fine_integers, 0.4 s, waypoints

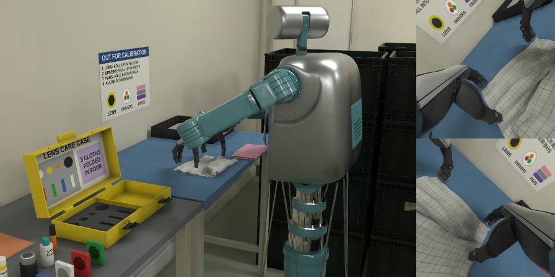R 473 -136 857, 3 3 -100, 100 -2 3, 80, tips 15 0 124, 21 94 126, 4 94 125. L 497 53 857, 1 -4 -100, -98 21 -2, 79, tips 15 0 124, 21 -94 125, 4 -94 126. Base. Camera -439 1684 1462, 44 -86 -26, -89 -46 1
47254,-13556,85707,-22359,-21987,-650,7980,1501,-37,12447,2123,9448,12559,407,9439,12518,49712,5344,85692,19667,-24289,555,7902,1473,11,12440,2144,-9379,12531,405,-9402,12557,0,0,0

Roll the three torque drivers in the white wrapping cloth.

47227,-13583,84662,-22360,-21989,-638,8523,1559,-325,12437,2118,9684,12545,412,9713,12505,49718,5334,84620,19660,-24290,550,8463,1476,301,12430,2140,-9651,12516,410,-9683,12544,-12,-5,0
